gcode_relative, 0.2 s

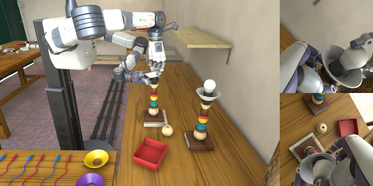R 529 -159 303, -23 44 -87, 41 -76 -50, 35, tips 17 14 125, 15 82 125, 6 45 63, -10 43 56, -22 42 51. L 524 -152 234, 65 -76 0, -76 -65 0, 26, tips 15 -18 124, 15 -73 125, 6 -45 63, -10 -43 55, -22 -42 51. Base. Camera 576 -1014 588, -13 89 -45, 99 15 1

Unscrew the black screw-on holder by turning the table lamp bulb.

T1 G91 G1 X0.6 Y0.1 Z0.0 A0.0 B-0.2 C3.2 S20.1
T2 G91 G1 X-0.5 Y0.0 Z-0.9 A-0.1 B0.0 C2.9 S11.2
T2 M100 (thumb) 0.2 -2.0 0.0
T2 M100 (index) 0.1 2.9 -0.8
